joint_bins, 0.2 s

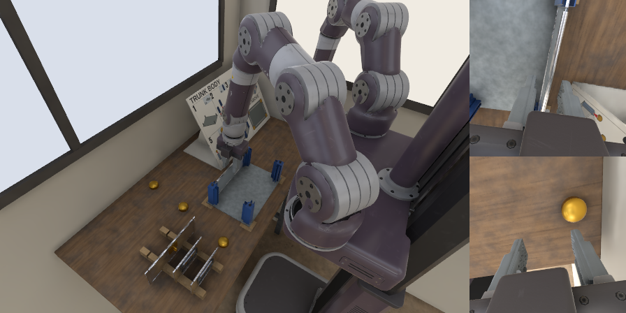R joints 46 35 45 96 0 4 -46, 274 -407 53, 0 0 -100, 1 -100 0, 58. L joints -33 48 19 98 -2 15 126, 391 -21 87, 2 0 -100, 100 1 2, 30. Torso joints 840. Base. Camera 66 523 756, 35 -62 -70, -84 -54 5

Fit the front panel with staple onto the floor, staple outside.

128 128 128 128 128 128 128 157 128 127 128 129 126 130 130 82 128 128 128 128
